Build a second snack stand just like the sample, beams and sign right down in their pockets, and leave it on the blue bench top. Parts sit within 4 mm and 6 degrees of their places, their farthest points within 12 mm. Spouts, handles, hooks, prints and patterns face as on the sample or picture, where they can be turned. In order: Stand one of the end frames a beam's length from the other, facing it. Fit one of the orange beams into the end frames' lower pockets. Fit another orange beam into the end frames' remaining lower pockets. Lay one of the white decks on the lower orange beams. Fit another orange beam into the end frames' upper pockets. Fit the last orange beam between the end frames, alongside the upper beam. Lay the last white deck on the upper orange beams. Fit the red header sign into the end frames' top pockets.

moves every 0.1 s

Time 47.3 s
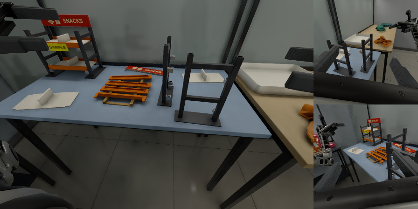C539 R547518302420506560560498580110e607572230 L445509325595507529526527407110e395575290 E524539

hold
R500498500 L500498500
R500493500e500493500 L500493500e500493500
R500487500e500486499 L500487500e501487500
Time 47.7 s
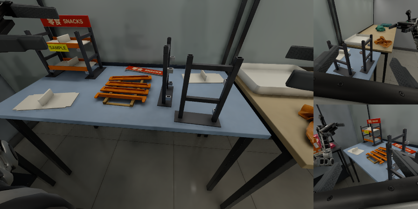C539 R547517302420506560560498580110e608573230 L445508325595507529526527407110e394575290 E524539

R500481500e500481500 L500481500e500481500
R500476500e501477502 L500476500e498476501
R500474500e501476503 L500474500e498475501
R500476500e501477502 L500476500e499476501
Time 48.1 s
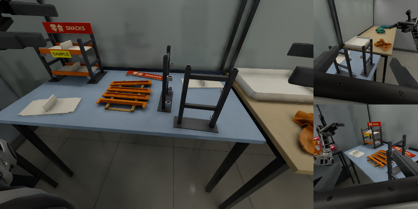C539 R547516302420507560560498580110e608572231 L445507325595507529526527407110e394574291 E524539

R500479500e500479500 L500478500e500479500
R500480500e500479499 L500480500e500480500
R500480500e500480500 L500480500e500480500
R500481500e500481500 L500482500e501482499
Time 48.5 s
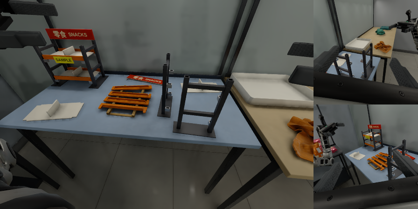C539 R546516302420507560560498580110e608572231 L445507325595507529526527407110e394574291 E524539

R500481500e499481499 L500482500e501481499
R500479500e500479500 L500479500e500479500
R500479500e500479500 L500478500e500478501
R500480500e500480500 L500479500e500480500
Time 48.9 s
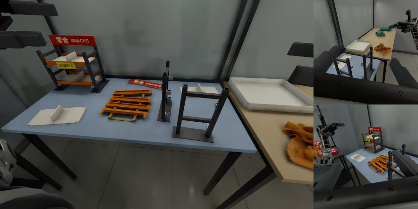C539 R547516302420507560560498580110e608572231 L445507325595507529526527407110e394574291 E524539

R500480500e500480500 L500481500e500481500
R500483500e499482498 L500483500e501483499
R500489500e498486495 L500489500e504488497
R500495500 L500495500
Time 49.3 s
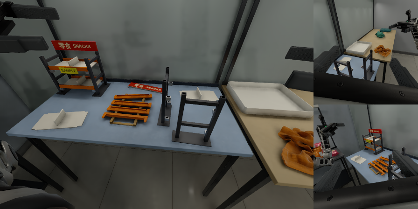C539 R547518302420506560560498580110e608573230 L445509325595507529526527407110e394575290 E524539

R500499500 L500499500
hold
hold
hold
B501500500
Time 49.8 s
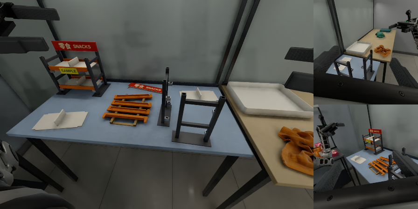C539 R547518302420506560560498580110e608572230 L445509325595507529526527407110e395575290 E524539

B507500502
B519500506
B533500510
B546501514
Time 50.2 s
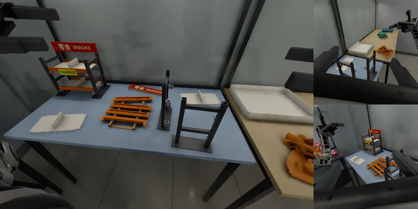C539 R547518302421506560560498580110e607572227 L445509325595507529526527407110e394575289 E524539

B555501516
B560501518
B561501519
B560501518
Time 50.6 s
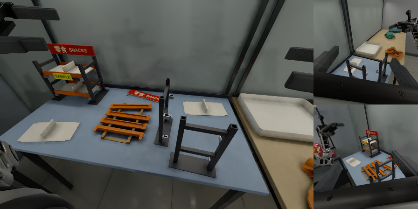C539 R547518302420507560560498580110e606572226 L445509325595507529526527407110e394575288 E524539

B555501517
B547501514
B536500511
B523500507
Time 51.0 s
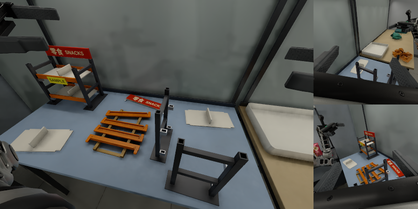C539 R546518302420507560560498580110e607572228 L445509325595507529526527407110e394574289 E524539

B510500504
hold
hold
hold
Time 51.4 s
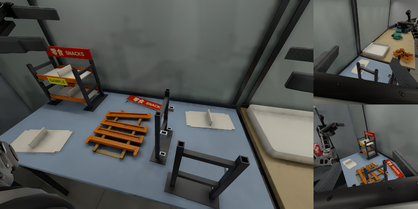C539 R546517302420506560560498580110e608572230 L445509325596507529526527407110e395575290 E524539

hold
hold
hold
R506503499498501499500 L504504501500501501500
R514508498496503497500 L510510501499503503500
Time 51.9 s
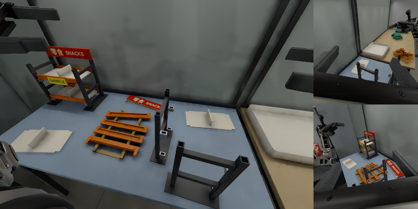C539 R547518302421508561561498580110e608572229 L446509325596508528525527407110e395575290 E524539

R525514495493505495500 L519519502498505507500
R534519493490506494500 L528527502497507510500
R541523492487508492500 L537532500496509513500
R545526491486509491500 L542534498496510515460
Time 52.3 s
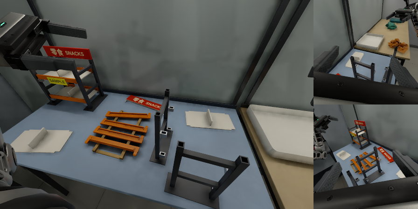C539 R561526299428524565568503573110e612568218 L458520326596522518512525404110e394574290 E524539

R548527490486510490500 L545534496495509516460
R547526490486509491500 L546531493495508516460
R541523492488508492500 L543527491496507516476
R534519493490507493500e503490486 L540524490497506515500
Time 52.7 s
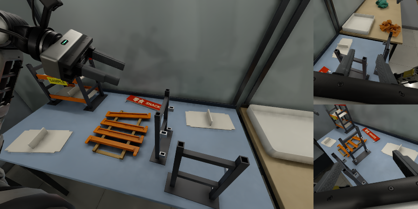C539 R581537295442545567578507563110e616561206 L477534323589545503494519402046e389563294 E524539

R525514495492505495500 L532519491497504512500e485449511
R513507497495503497500 L521513494498502508500e486452504
R506504499 L515509496499502505500e493462504
R503502499499501499500 L513508497499501505500e501476509
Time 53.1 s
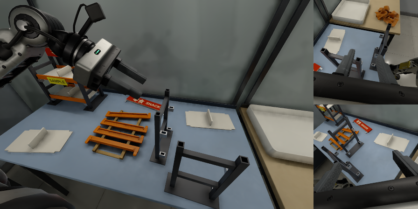C539 R588541294448554566581508558110e616559203 L488541320582557497486515402046e384543297 E524539

R504502499499501499500 L512507497499500505500e510495515
R504503499 L513507497499501505500
R504503499499500499500 L513508496499502505500
R503502500 L522514493499502508500
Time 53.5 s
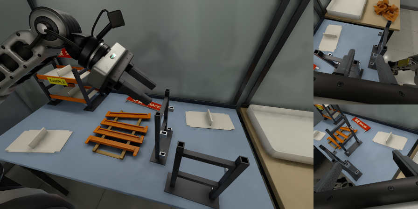C539 R590542293449555566582508557110e616559202 L493544318577564495483512402046e391546305 E524539

R501500500499501500500 L534522488498503514500
L542526483499503518500
R501500500500500500500 L543526480500503519500
L538525474500503519500
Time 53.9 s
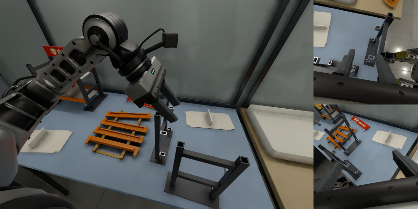C539 R590543293450556566582508556110e616558202 L510555311559580490477505403046e417550324 E524539

L534523469501502519500
L528519469502502517500
L520514471502502514500
L512509478501501510500
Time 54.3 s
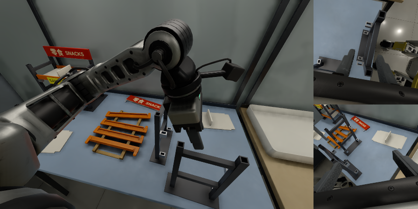C539 R590542293449556566582508557110e616558202 L522563299536593491473501404046e445547331 E524539

L506504487500501505500
L502501494500501502500
L500501498
L500500499500500500500
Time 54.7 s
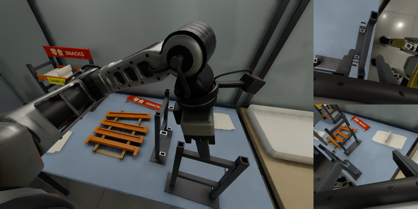C539 R590542293449556566582508557110e616558202 L524565295531595491472500404046e450546331 E524539

L500500500
hold
L500502500
L501504499
L503509499
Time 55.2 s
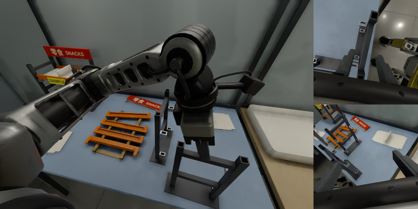C539 R590542293449556566582508557110e616558202 L524565295531595491472500404046e450546331 E524539

L506514498
L507519498
L508523498
L507522498
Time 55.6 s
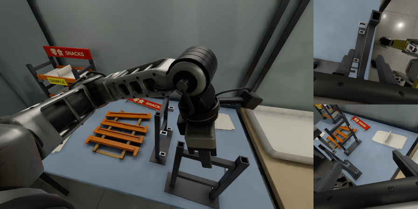C539 R590542293449556566582508557110e616558202 L527573294531595491472500404046e451550330 E524539

L506518498
L504512499
L503507499
hold
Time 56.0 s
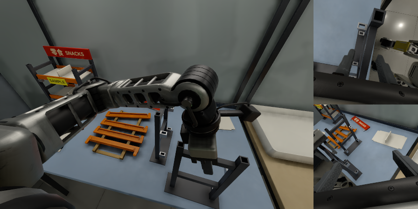C539 R590542293449556566582508557110e616558202 L529579293531595491472500404046e452554329 E524539

hold
L500500500500500500460
L500500500500500500460
L500500500500500500466
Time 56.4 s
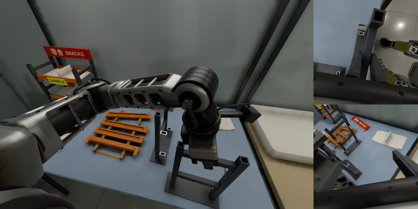C539 R590542293449556566582508557110e616558202 L529579293531595491472500404013e452554329 E524539

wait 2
L500498500
L500494500
L501487501500499500500
L502478501500498500500
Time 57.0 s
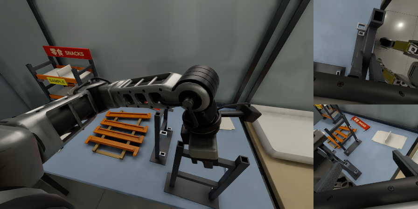C539 R590542293449556566582508557110e616558202 L529578293530595491473499404014e452553329 E524539

L506475503500495499500
L508474506500491499500
L512481510501487499500
L517489512501484499500
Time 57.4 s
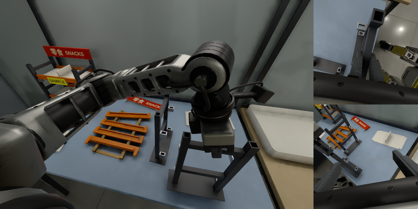C539 R590542293449556566582508557110e616558202 L532570296531595495485499401014e457547329 E524539

L519496512500481499500
L519496512500481499500
L518496513500481499500
L518495514500481500500
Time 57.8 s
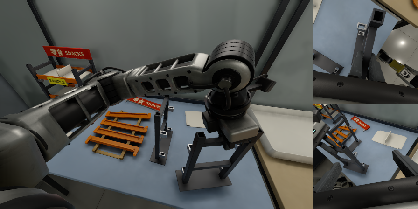C539 R590542293449556566582508557110e616558202 L541570302532595504515499401014e463546329 E524539

L518496513500481500500
L518496512501481500500
L517495512501481499500
L517495512500481499500
